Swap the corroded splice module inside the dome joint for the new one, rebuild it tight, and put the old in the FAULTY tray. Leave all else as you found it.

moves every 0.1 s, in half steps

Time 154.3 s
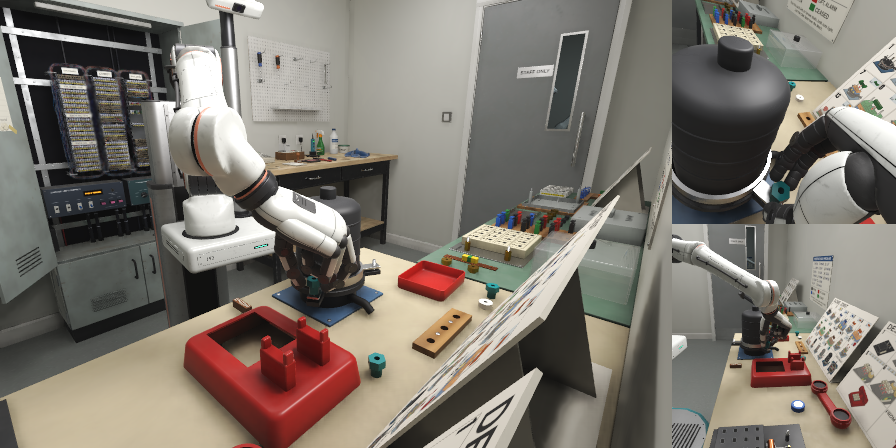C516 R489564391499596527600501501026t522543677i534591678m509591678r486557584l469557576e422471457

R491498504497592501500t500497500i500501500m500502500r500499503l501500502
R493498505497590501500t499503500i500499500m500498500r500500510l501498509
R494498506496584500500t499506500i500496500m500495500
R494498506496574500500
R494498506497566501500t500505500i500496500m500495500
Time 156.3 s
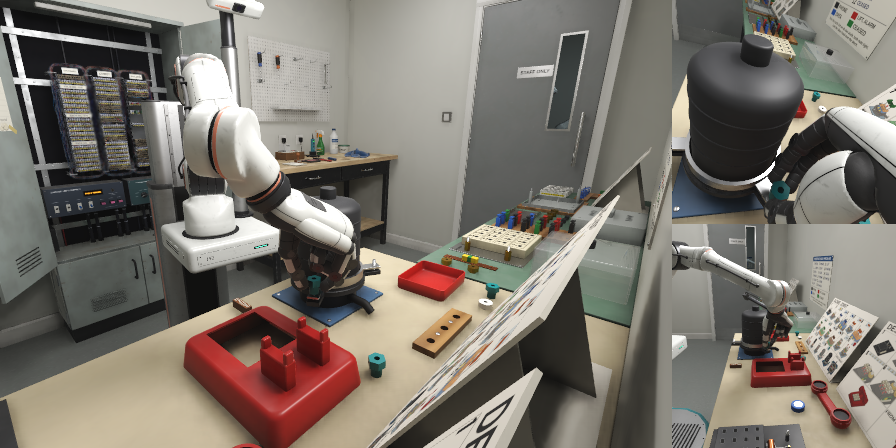C516 R490564391491597524594500533017t522548677i534586678m508587678r486558581l469559574e426477452

Rt500499500i500502500m500502500r500500502
R497498501502514501500t500499500i500503500m500503500
R495498502500546500500t500498500i500503500m500503500
R494498503500574500500t500496500i500504500m500504500
R491496504498590499500t500497499i500502500m500501500
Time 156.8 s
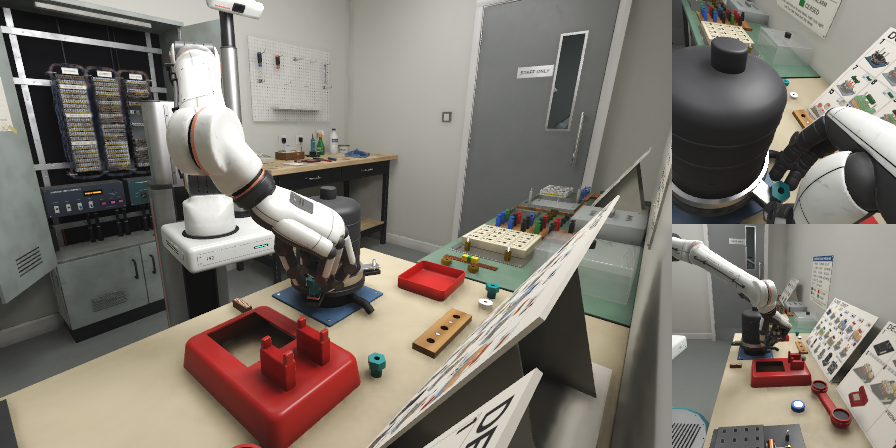C516 R490564391501596527600501495026t522544677i534591678m508591678r486558583l469559575e422470458

R493498505497594501500t500497500r500500501l500499501
R492496507497590501500t500505500i500495500m501495500r499499511l501497510
R494498506496578500500t500504500
R494498506496570500500t500505500i500495500m500495500l501498507
R494498506496562503500t500501500i500495500m500501500r500500502
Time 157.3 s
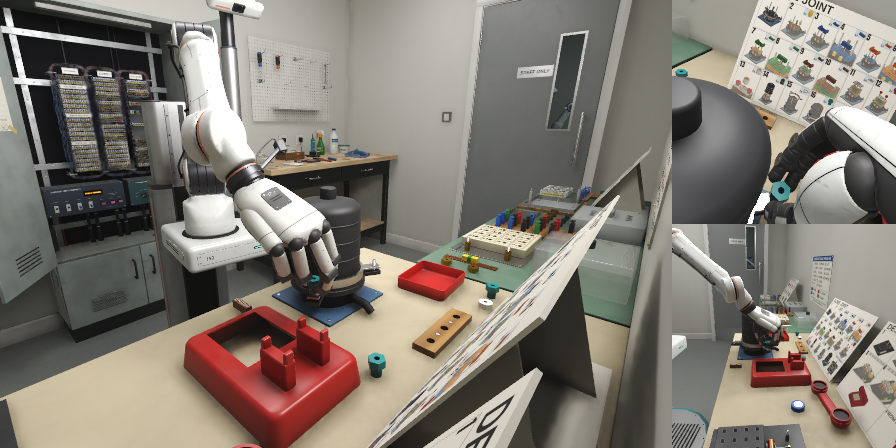C516 R489564391519596519569501428020t521546677i534587678m509588679r486557594l470555585e414455481

R495498504496540503500t501503499i499499499m500498499
Rt501508498i499496499m500495498r500500497l500501497
Rt502513496i498494498m499492497r500500496l501500496
R497498501500494500500t501509498i499495499m499494498r500500496l501501496
R498498499500474500500t501510497i499494498r500500496l501501496
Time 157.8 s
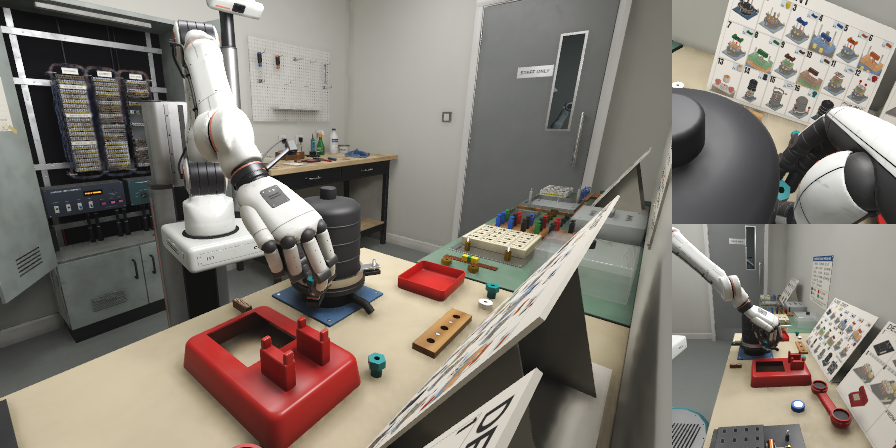C516 R489564391520597517564500423018t522548676i534587678m508587678r486557590l470556581e413453486

R499498497500450500500t501511497i499493498m500494498r500500496l501501496
R501498498501438498500t501513496m500494497r500501496
R502498496501428498500t500513496i498493497r500501496l500501497
R504496497501418498500r500501496l500501497
R505496498501410498500r500501496l500501497
